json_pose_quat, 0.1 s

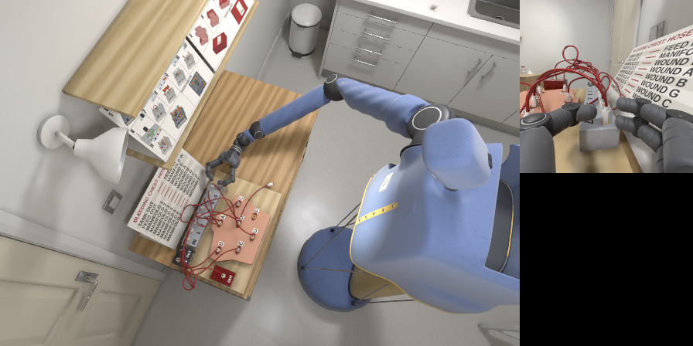R 813 -16 914, 17 99 -2, 99 -17 -1, 26, tips 0 -25 159, 15 23 160, -15 24 160. Base. Camera 389 439 2438, 14 -35 -93, -93 -37 0
{"arm": {"position": [0.813, -0.016, 0.914], "rotation": [0.454, -0.549, -0.457, -0.532], "gripper": 0.026, "thumb": [0.000, -0.025, 0.159], "index": [0.015, 0.023, 0.160], "middle": [-0.015, 0.024, 0.160]}, "base": [0.000, 0.000, 0.000]}

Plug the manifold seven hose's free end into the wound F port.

{"arm": {"position": [0.807, -0.056, 0.930], "rotation": [0.442, -0.538, -0.450, -0.558], "index": [0.015, 0.024, 0.160]}}
